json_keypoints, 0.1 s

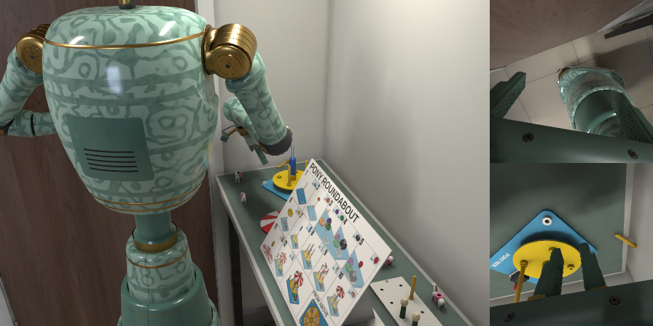R 431 -237 91, 14 -37 -92, 93 37 0, 22. L 236 199 112, 21 -3 -98, -12 -99 0, 110. Base. Camera -1081 -507 866, 87 19 -46, 20 -98 -4
{"right": {"points": [413.7, -193.4, 201.4, 411.6, -245.3, 91.2, 450.6, -229.6, 91.1]}, "left": {"points": [210.6, 201.5, 228.8, 228.4, 133.9, 111.6, 243.3, 263.1, 111.5]}, "base": [0.0, 0.0, 0.000]}

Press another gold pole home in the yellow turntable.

{"right": {"points": [413.4, -172.5, 182.5, 427.9, -238.2, 81.0, 464.0, -216.6, 80.9]}, "left": {"points": [210.6, 201.6, 228.6, 228.4, 134.0, 111.4, 243.4, 263.1, 111.3]}, "base": [0.1, 0.0, 0.000]}
